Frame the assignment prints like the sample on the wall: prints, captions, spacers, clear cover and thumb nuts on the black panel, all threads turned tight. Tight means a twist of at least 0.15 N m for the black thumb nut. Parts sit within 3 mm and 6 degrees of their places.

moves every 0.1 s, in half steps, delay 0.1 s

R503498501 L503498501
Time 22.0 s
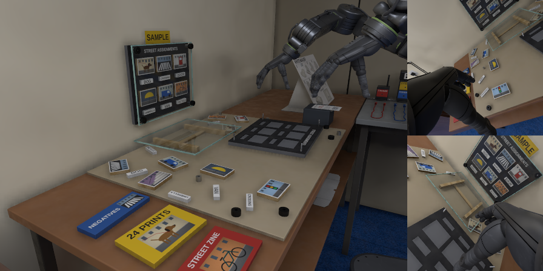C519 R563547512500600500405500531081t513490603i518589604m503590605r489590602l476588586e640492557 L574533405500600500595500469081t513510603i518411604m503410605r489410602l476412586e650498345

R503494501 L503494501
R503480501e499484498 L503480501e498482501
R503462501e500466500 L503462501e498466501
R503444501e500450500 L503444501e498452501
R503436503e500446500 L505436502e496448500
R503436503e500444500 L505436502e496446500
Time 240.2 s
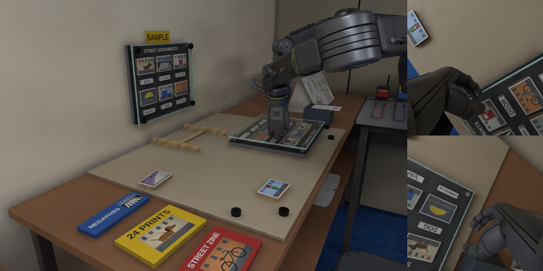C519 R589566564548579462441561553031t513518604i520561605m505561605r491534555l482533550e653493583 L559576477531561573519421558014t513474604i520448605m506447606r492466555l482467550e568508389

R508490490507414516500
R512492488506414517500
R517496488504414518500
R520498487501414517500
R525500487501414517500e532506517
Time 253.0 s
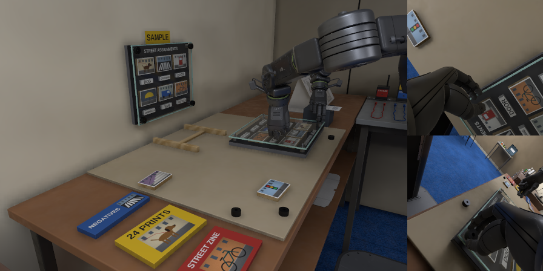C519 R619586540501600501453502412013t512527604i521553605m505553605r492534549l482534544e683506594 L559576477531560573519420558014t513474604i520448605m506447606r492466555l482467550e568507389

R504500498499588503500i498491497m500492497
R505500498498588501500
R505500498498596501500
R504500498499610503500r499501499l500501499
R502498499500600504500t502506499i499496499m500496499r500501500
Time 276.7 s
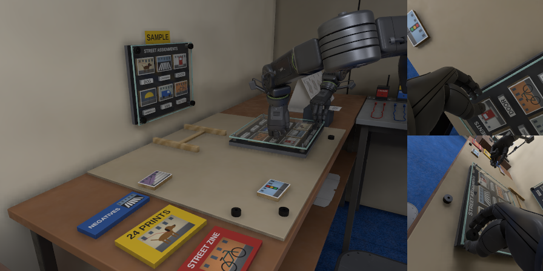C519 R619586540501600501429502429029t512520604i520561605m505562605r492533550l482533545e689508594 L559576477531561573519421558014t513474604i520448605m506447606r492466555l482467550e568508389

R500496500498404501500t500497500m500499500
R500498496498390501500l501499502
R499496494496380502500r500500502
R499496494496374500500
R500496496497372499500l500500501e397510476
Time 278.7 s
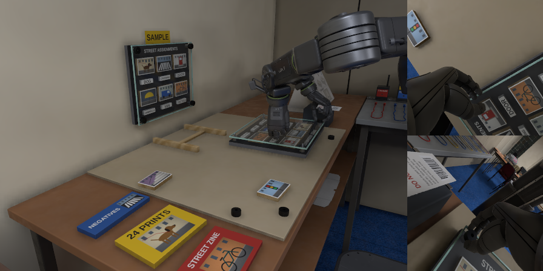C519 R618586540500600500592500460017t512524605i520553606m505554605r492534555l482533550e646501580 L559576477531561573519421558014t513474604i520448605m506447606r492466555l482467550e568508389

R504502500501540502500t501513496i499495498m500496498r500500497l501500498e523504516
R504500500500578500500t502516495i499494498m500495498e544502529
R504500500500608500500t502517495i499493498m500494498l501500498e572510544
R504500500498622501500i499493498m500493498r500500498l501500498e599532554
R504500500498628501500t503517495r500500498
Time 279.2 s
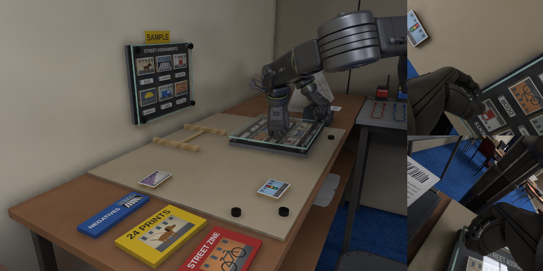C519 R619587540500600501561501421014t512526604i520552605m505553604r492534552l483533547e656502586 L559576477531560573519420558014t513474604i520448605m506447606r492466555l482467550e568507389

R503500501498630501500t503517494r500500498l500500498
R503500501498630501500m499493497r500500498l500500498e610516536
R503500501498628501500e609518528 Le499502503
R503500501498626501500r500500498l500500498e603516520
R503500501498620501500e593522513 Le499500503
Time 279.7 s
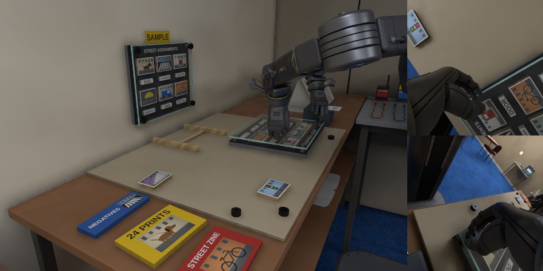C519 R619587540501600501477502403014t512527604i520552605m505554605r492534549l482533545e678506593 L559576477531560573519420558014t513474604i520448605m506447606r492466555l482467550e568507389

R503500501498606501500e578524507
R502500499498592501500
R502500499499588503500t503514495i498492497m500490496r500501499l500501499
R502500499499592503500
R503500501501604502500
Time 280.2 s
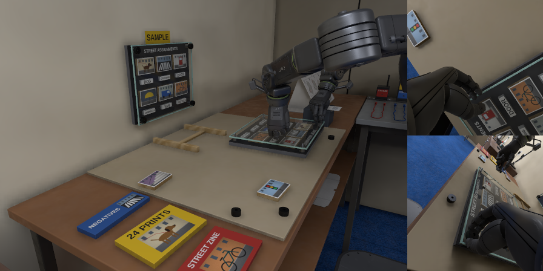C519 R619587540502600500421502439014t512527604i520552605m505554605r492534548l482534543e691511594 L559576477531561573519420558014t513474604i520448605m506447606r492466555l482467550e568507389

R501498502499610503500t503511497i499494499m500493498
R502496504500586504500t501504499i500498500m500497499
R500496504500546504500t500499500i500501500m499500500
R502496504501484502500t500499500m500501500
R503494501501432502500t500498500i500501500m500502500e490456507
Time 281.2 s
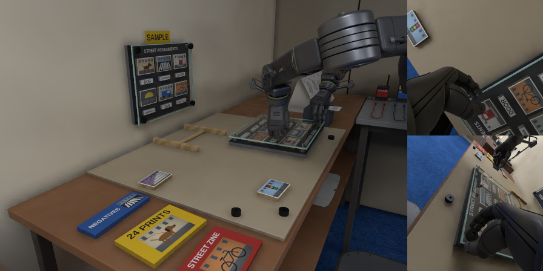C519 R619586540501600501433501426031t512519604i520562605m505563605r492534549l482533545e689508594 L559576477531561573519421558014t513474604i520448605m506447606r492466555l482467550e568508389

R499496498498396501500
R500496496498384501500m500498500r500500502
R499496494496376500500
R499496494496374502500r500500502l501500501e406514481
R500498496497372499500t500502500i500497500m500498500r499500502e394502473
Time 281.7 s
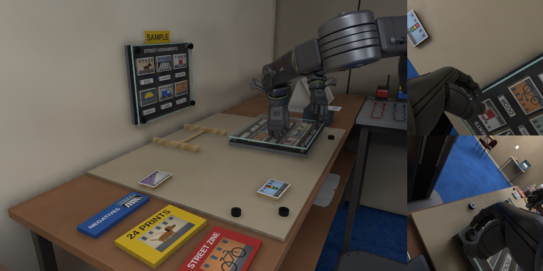C519 R619586540500600501505501400031t513518604i520562605m505562605r492533554l482533549e675511593 L559576477531561573519421558014t513474604i520448605m506447606r492466555l482467550e568507389

R501498497498372501500i500498500m500499500e391492468
R501498497500372500500t500508499i499496499m500496499r500501500l500500499e379468456
R501498497500372500500t500499500i500499500m501500500r500500501l500500501e374442445 Le498500501
R502498499502378499500t500505499i500496499m500497499r500501500l500500499e378426434
R503498501502412499500t500498501i500500501m500500501r500500501l500500501e409440444
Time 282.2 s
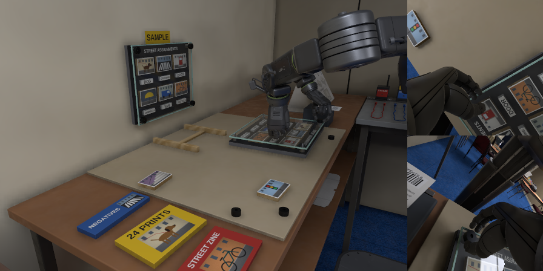C519 R619586540500600500581500441025t513521604i520558605m506559605r492534555l482533550e652504584 L559576477531561573519421558014t513474604i520448605m506447606r492466555l482467550e568507389

R503498503502450499500t500504500i500499500m500498500r500500499l500500499
Rt500498501i500502501m500500501r500500501l500500501
R503500503i500501500
hold
hold
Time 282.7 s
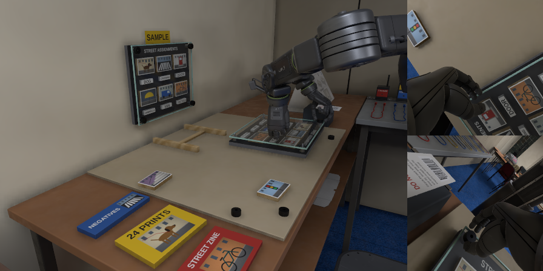C519 R619586540500600500592500460025t513520605i520558605m505558605r492534556l482533550e646500580 L559576477531561573519421558014t513474604i520448605m506447606r492466555l482467550e568507389

R502504499
R502506499t500503500i500497500m500497500
R502506499t500505500i500495500m500495500
Rt500505500i500495500m500494500
Rt500502499i500499499m500499499
Rt501511497i499496499m500496498r500500498l500500498
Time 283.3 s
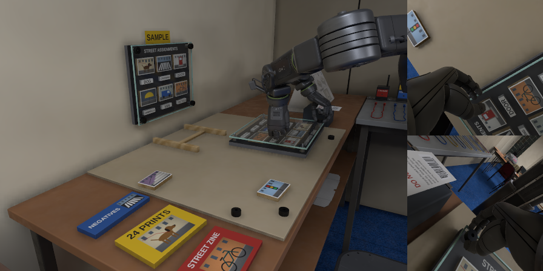C519 R618586540500600500592500460018t513523604i520554605m505554605r492534556l482533550e646500580 L559576477531561573519421558014t513474604i520448605m506447606r492466555l482467550e568507389

Rt502522492i499491497m499491496l501500498
R503500501500504500500t503528488i498488495m499488494r500500497
R504500500500526500500l501501498
R504500500500552500500t503527489i498487496m500488495r500500498
R504498500500572500500i499487496r500500498l500500498e546504530
R504498500500582500500r500500498l500500498
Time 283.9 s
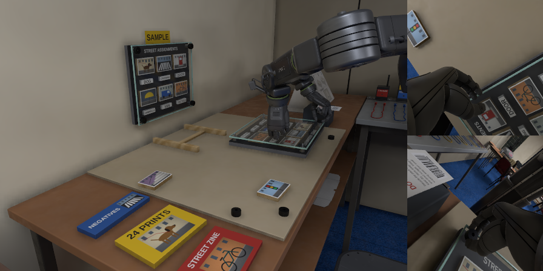C519 R618587540500600501584500445013t512526604i519552605m505552604r492534552l483533547e649501582 L559576477531560573519420558014t513474604i520448605m506447606r492466555l482467550e568507389

R504500500500586500500t504525489i499489496m500490495r500500498e567516538
R504500500498588501500t504522492i498491497m500491496r500500498l500500498e577530540
R505500502498588501500t504519493i498493497m500493497r500500498
R505500502498588501500t504517494i499493498r500500498l500501498
R504500500500588500500t505515495i499494498m499494498r500501498
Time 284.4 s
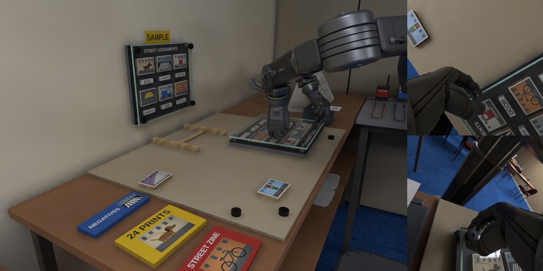C519 R618587540500600500539500408014t511526604i519552605m506552605r492534549l482533545e664504590 L559576477531561573519420558014t513474604i520448605m506447606r492466555l482467550e568507389

R504500500500588500500
R504500500500588500500t505517495m499492497l500501499e575508521
R503498501498584501500t505518494i499493498m500491497r500501499e572512518
R502498499498562501500t505520492i499491497m500490495
hold
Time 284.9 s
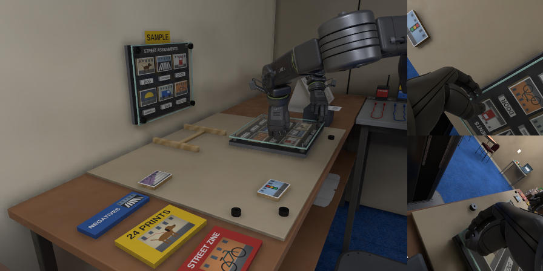C519 R619587540501600501481501402014t512526604i520552605m505554605r492535547l482535543e678505593 L559576477531561573519421558014t513474604i520448605m506447606r492466555l482467550e568508389

Rt505517494i499493498m499490496r499501500
Rt504512496i499495498m499492497
Rt504514495i498494498m499491497
Rt504516494i498493497
Rt502509498i499496499m500495498
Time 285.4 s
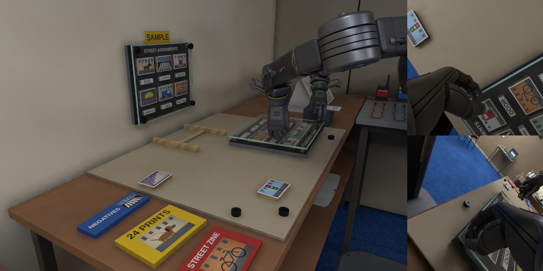C519 R619587540500600500471500404014t513526604i520552605m505553605r491536547l482535543e679505593 L559576477531561573519421558014t513474604i520448605m506447606r492466555l482467550e568508389

Rt500501500i501500500m501500500
Rt500499500i501501500m500501500
Rt500499500i500502500m500502500
Rt500498500i500502500m500502500
Rt500498500i500503500m500503500
Rt500497500
Ri500502500r500498502l500499503
Ri500502500r500500503
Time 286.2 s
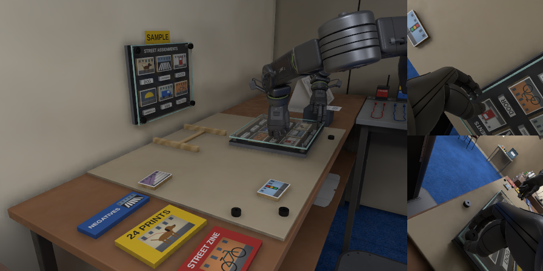C519 R619587540500600500471500404022t512522604i520556605m505558605r491536547l482535543e679505593 L559576477531561573519421558014t513474604i520448605m506447606r492466555l482467550e568508389

Rt501499500r500499503l501498505
Rl500500503
Rt500499500r501498503
Rr501498503l500500501
Rl500500501
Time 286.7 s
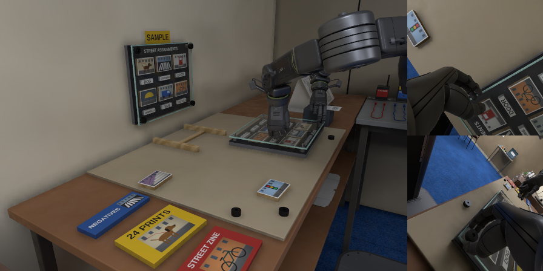C519 R619587540500600500471500404025t513521604i520558605m505558605r492534552l481534548e679505593 L559576477531561573519421558014t513474604i520448605m506447606r492466555l482467550e568508389

Rr500500503l501499502
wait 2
R500500500
R499500498t500502500i500499500m500497500
Rt500504500i500497500m500495500
R499500498
Rt500504500i500497500m500496500
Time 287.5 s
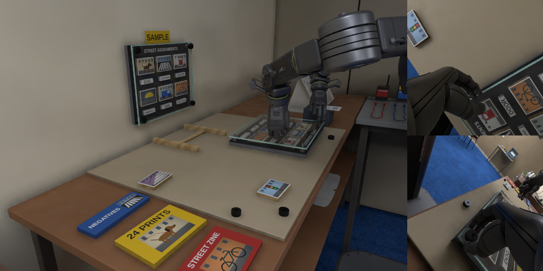C519 R619587540500600500471500404020t512523604i520556605m505555605r492533555l482533550e679506593 L559576477531561573519421558014t513474604i520448605m506447606r492466555l482467550e568508389

Rt500499500i500497500
Rt500503499i499500500m500498499
Rt501515495i499495498m500493497r500501498l500500499
Rt503525491i498490497m500489495r500500497l500500498
R502500499500502500500t503527489i498489496m500487494
R501498497500512500500t502523491i499491497m499488495r500500498l501500498
R501498497500524500500t501518494i499493498m499490496r500500498l501501498e519506503 Le499498503
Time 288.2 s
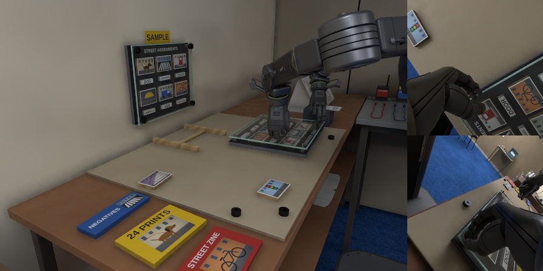C519 R618587540500600500470500405014t513526604i519552604m506552605r492533553l482533548e679505593 L559576477531561573519421558014t513474604i520448605m506447606r492466555l482467550e568508389

R502500499500542500500r500500498e535512504
R502500499500556500500i499494498m500491496r500500498l500500498e544518505
R502500499501564502500t502515495i499496499m500492497r500500498l500500498e547524503
R502500499501566502500r500500498
R502500499500568500500t505517494i499495498m499490496r499501498l500500498
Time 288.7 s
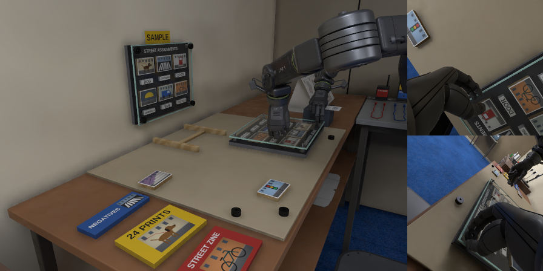C519 R619587540501600501441501419014t510526604i520552604m505553605r492533550l482534545e687509594 L559576477531561573519421558014t513474604i520448605m506447606r492466555l482467550e568508389

R501500497498570501500t506519494i499493498m499489496l500501498
R501500497498570501500t506520493m499488495
R502500499498572501500t507521492i498493498r500501499
R502500499500572500500t508519493i498495498m500489495
R502500499501570502500t510517494m500490496r500501499l500501500
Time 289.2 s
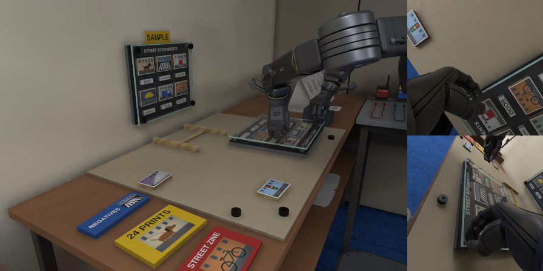C519 R619587539501600500411501455012t508527603i520551604m504552605r492535548l482535543e693516594 L559576477531561573519421558014t513474604i520448605m506447606r492466555l482467550e568508389

R500500500501552502500t510514496i498497499m500492497r500501499
Ri498496499
Rt511515495m500491496
Rt511514496m500493497
hold
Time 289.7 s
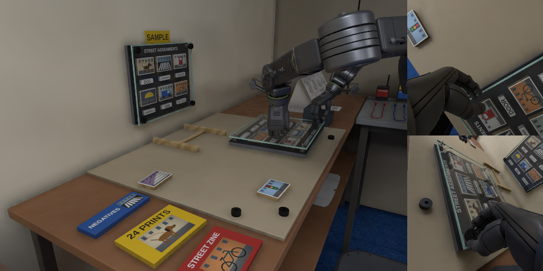C519 R618587540500600500402500481013t509527604i519553605m505552605r492536547l482535543e694519593 L559576477531561573519421558014t513474604i520448605m506447606r492466555l482467550e568508389

Rt510515495i499493498m500492497
Rt505508498i499496499m500496499
Rt500501500i500501500m499500500
Rt500499500m500501500
R503500497t501499500i500502500m500502500
Rt502498500i500502500m500502500
Rt502497500i500503500m500503500
Rt501496500i500503500m500504500
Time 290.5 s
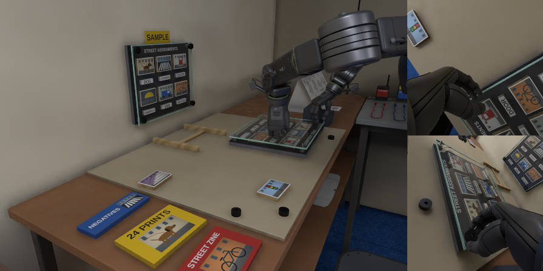C519 R619587540500600500402500481018t509524604i519555605m505554605r492536547l482535543e694520593 L559576477531561573519421558014t513474604i520448605m506447606r492466555l482467550e568508389

Rt501497500
Rt501497500m500501500
Rt500499500i500501500
R502498499500476500500t501497500i500505500m500504500r500500502l500498502
R502496499499436498500t502497500i500507500m500506500r500499503l500499502
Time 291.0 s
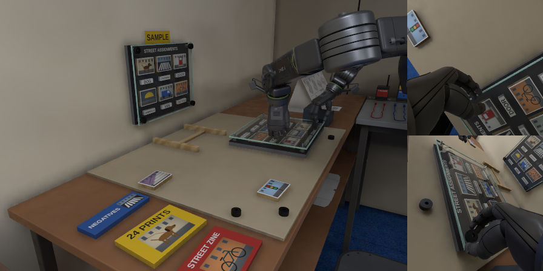C519 R619587539500600500402500479025t510520604i519558605m505557605r492536547l482535543e694519593 L559576477531561573519421558014t513474604i520448605m506447606r492466555l482467550e568508389

R503492501500406500500t502497501i501507501m500507501r500498506l500498504
R499492503500398500500i501505501m500503501
R497494503499400503500r500500503
R495494502499402503500t501500500i500498500r500500502l500500501
R496496502499394503500i500497500m500499500r500500502l501500501
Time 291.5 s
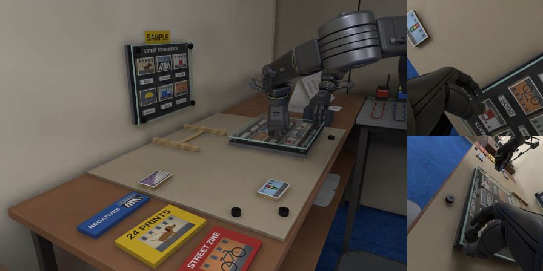C519 R619586540501600501436502423034t512517605i520565606m505563606r492534553l482533547e688509594 L559576477531561573519421558014t513474604i520448605m506447606r492466555l482467550e568508389

R499496498498380501500i500497500l501500501e426508492
R500496496496368500500t500503500i500495500m500496500l501500502
R499494494496360500500t501507499i499496499m500496499e396516479
R499496494496358500500t502518496i499492498m500492497r500500498l500500499
R499496494497356499500t503526491i499488496m500487495l500500498e381494464
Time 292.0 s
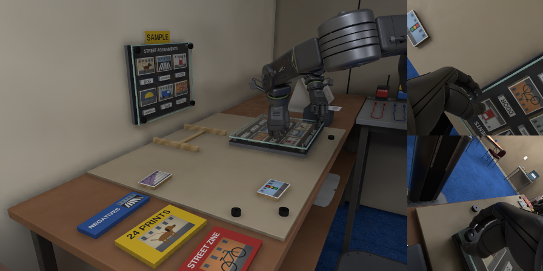C519 R618586540500600501520501402021t513524604i519558605m505557604r492534555l482533549e671511592 L559576477531561573519421558014t513474604i520448605m506447606r492466555l482467550e568507389

R502498495497380499500t499496501i500501501m500501501r500500501l500500501e393480462
R503496497500422500500t498492502
Rt496491502i500504502m501507503
Rm500503501
R503500501t500499500i501500500
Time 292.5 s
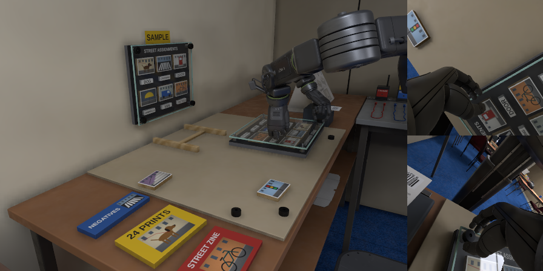C519 R618586539500600500567500426028t512519605i520559606m505559606r492534556l482533550e658509587 L559576477531560573519420558014t513474604i520448605m506447606r492466555l482467550e568507389

Rt500501499i500499499
hold
R503504501t500501500
R504506500t500503500i500497500m500496499e495496498
R505506502t500506500i500496500m500494499e495496498
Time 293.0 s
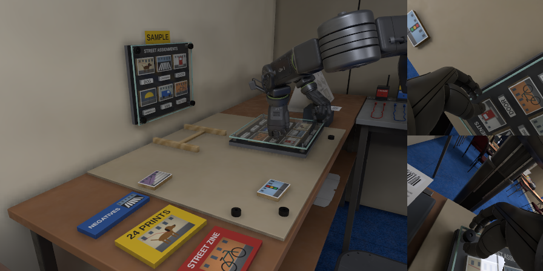C519 R618586540500600500568500426025t513520604i520558605m505558606r492534556l482533550e657509587 L559576477531561573519421558014t513474604i520448605m506447606r492466555l482467550e568507389

Rt500505500i500496500e494496496 Le497500503
Rt500504500i500496500m500495500
Rt500504500i500496500m500496500
Rt500501500m501500500
Rt501515495i499495498m500494497r500500499l500500499
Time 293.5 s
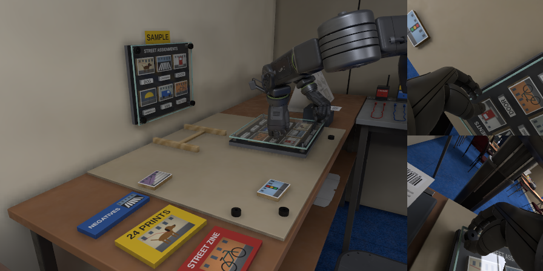C519 R619586540500600500568500426017t512523605i520552605m505553605r492534556l482533550e657508587 L559576477531561573519421558014t513474604i520448605m506447606r492466555l482467550e568507389

Rt503528488i498489495m499488494r500500497l500500498
R502502499499502498500t504532485i498486494m499485493
R504500498499512498500t503526489i498488496m499487494l501500498
R504500498500524500500t503529487i498487495m500485493r500500498l501500498
R504500498500546500500t504532484i497485494m500484492r500500498
R504500498500566500500t505533482i497484493m500484491r500500498l500500498e548502520
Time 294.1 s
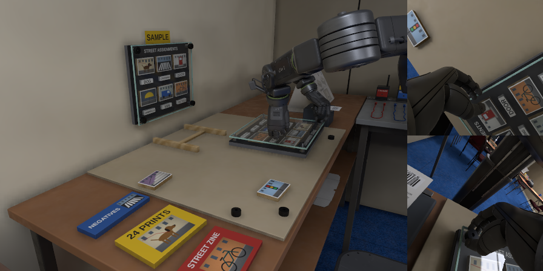C519 R618587540500600500562500421013t512526604i520551605m505552605r492534552l483533547e659508588 L559576477531561573519421558014t513474604i520448605m506447606r492466555l482467550e568507389

R504500500500580500500t505533483i498485494m498484492r500500498l500500498
R502500499498586501500t507530486i499488495m497485493r500500498
R502500499498588501500r500500498l500500498e566492521
R501498497498588501500t511528487r500501498
R501498497500588500500t513527488i497491496l500501499
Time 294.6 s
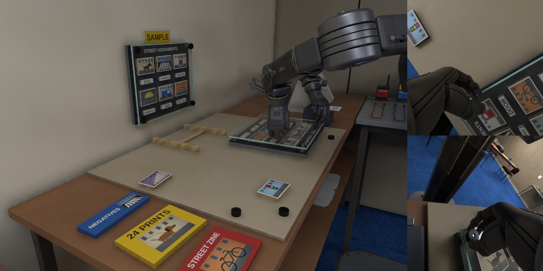C519 R619587540500600500511500401010t505528603i521549604m504553604r492534549l482533544e672507592 L559576477531561573519421558014t513474604i520448605m506447606r492466555l482467550e568507389

R501498497500582500500
R499498498500560500500t515524489i497492497m500486493r499501499
Rt516524489l500501499
Rt517525489
Rt518525489r500501499
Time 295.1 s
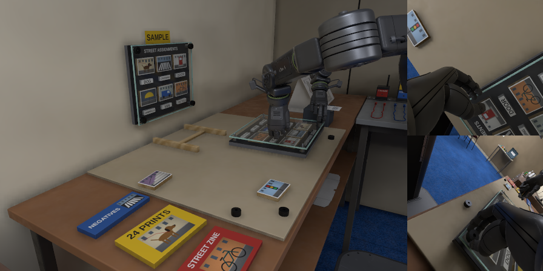C519 R619587540501600500468500405010t504528603i521548604m504553604r491535548l482535543e680506594 L559576477531561573519421558014t513474604i520448605m506447606r492466555l482467550e568507389

hold
Rt519525488i497491496
Rt511513496i498495498m500492497
Rt499500500i500499500m500499500
Rt500499500i500500499m500501500
Rt500499500i500500499m500502500
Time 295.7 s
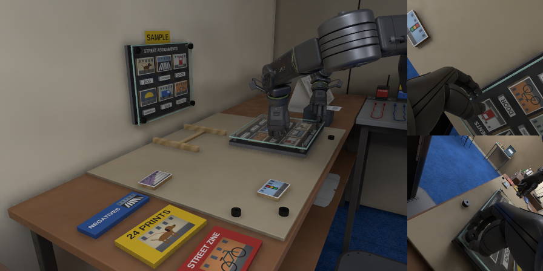C519 R619587540500600500467500405014t504526603i522551604m504554605r492536547l482535543e679506594 L559576477531561573519421558014t513474604i520448605m506447606r492466555l482467550e568507389

Rt501499500i500501500m500503500
Rt501498500i500502500m500503500
Rt504493500i500506500m500504500r500500502l500498502
Rt506494501i500507501m501502500r500499503l500498505
Rt506496501i498505501r500498506l500499503
Rt504499501r500499504l500500502
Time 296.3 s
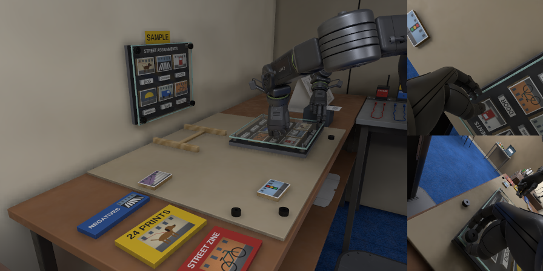C519 R619587540500600500467500406026t510520604i521558605m505558605r492535550l482533546e680505594 L559576477531561573519421558014t513474604i520448605m506447606r492466555l482467550e568507389

R504490498t503500501r500500502l501500501
R502472499r500500502
R502450499l500500501
R502436499l500500501
R504442500r500500502l500500501
